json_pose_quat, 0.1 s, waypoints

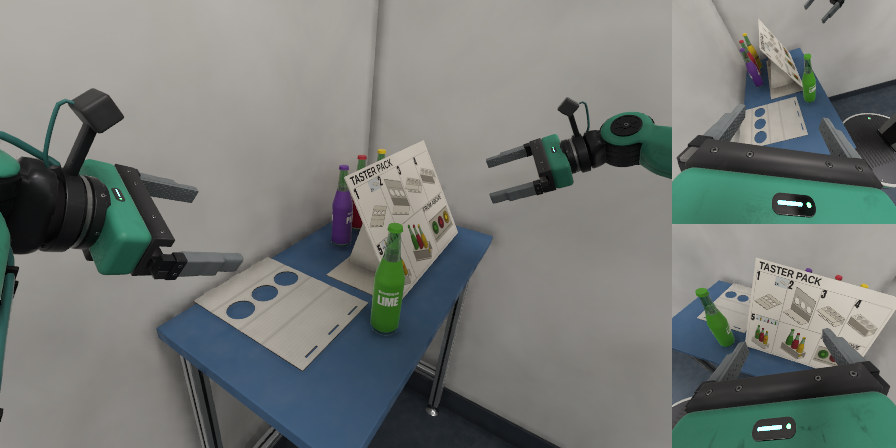R 341 -398 1097, 87 11 -47, 27 -92 29, 110. L 592 100 1132, -11 -89 -45, -88 29 -37, 110. Base. Camera 280 336 1322, 45 -77 -45, -86 -51 3
{"right": {"position": [0.341, -0.398, 1.097], "rotation": [0.053, 0.835, 0.196, 0.511], "gripper": 0.110}, "left": {"position": [0.592, 0.100, 1.132], "rotation": [0.310, 0.418, -0.742, 0.422], "gripper": 0.110}, "base": [0.000, 0.000, 0.000]}

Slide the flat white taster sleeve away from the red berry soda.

{"right": {"position": [0.342, -0.397, 1.097], "rotation": [0.054, 0.835, 0.196, 0.511]}, "left": {"position": [0.593, 0.100, 1.132], "rotation": [0.310, 0.417, -0.743, 0.422]}, "base": [0.017, 0.022, -0.009]}
